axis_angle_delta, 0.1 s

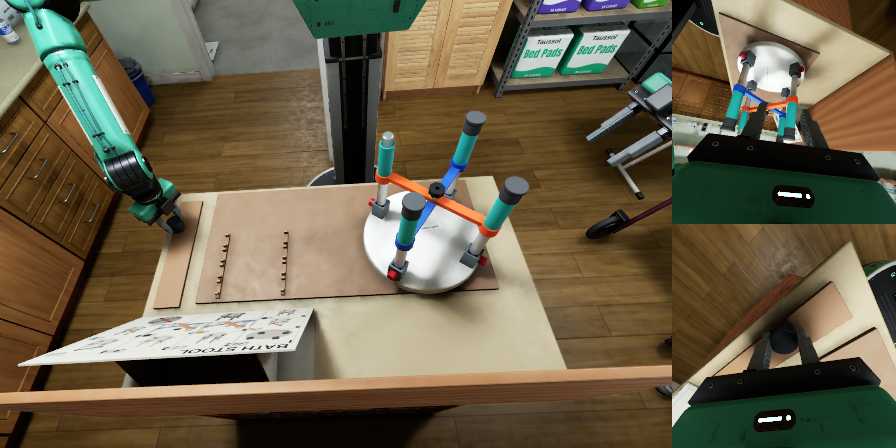R 386 -551 39, 1 0 -100, -84 54 0, 36. L 517 397 316, 8 -64 -76, 99 13 0, 50. Base. Camera 916 -107 766, -54 0 -84, 8 100 -5

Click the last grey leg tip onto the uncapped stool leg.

right position: 0.0 0.0 0.5; rotation: -0.36 -0.91 -0.20 0.1; gripper: 2.6
left position: 0.0 0.0 0.0; rotation: -0.99 0.12 -0.06 0.1
base: 0.0 0.0 0.0
